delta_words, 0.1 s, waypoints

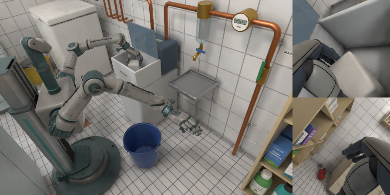R 150 761 599, 44 80 -41, 60 -60 -53, 93, tips 15 -10 122, 21 103 119, 4 105 123, -13 105 119, -28 102 98. L -155 748 1266, -1 100 -3, -98 0 19, 79, tips 18 10 122, 21 -85 123, 4 -84 124, -12 -83 120, -28 -89 104. Camera 1366, -6 65 75, 100 10 0

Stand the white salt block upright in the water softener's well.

R left 1 up 2 near 1 tipaway 0 L left 1 down 2 near 1 tipaway 0 close 15t499463500i499527497m500519496r501504499l500500500
